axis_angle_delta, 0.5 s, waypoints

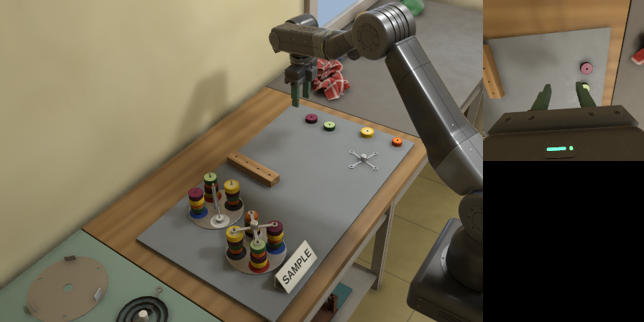R 695 -268 137, 0 1 -100, 0 -100 -1, 49. Base. Camera -3 862 983, 50 -59 -63, -79 -60 -6

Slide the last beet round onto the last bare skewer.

position: 0.4 -7.2 -7.3; rotation: -0.92 0.39 -0.05 0.5
base: 0.0 0.0 0.0
